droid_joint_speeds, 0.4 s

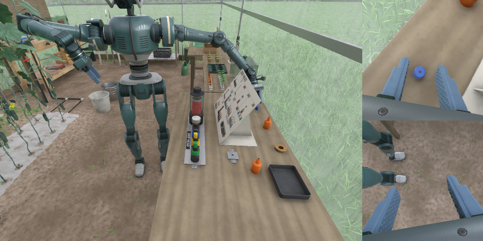R joints 123 59 -121 118 -57 64 -52, 381 -174 303, -6 43 -90, 99 16 1, 66. L joints 21 84 -79 46 15 32 -94, 322 764 57, 64 13 -76, 21 -98 0, 37. Torso joints 495. Base. Camera 1322 128 648, -82 10 -56, 13 99 -1

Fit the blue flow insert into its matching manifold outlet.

[0.00, 0.01, 0.00, 0.00, 0.00, 0.00, 0.00, 0.40, -0.05, -0.22, 0.02, -0.28, 0.04, 0.07, -0.08, 0.72, 0.000, 0.000, 0.000, 0.000]
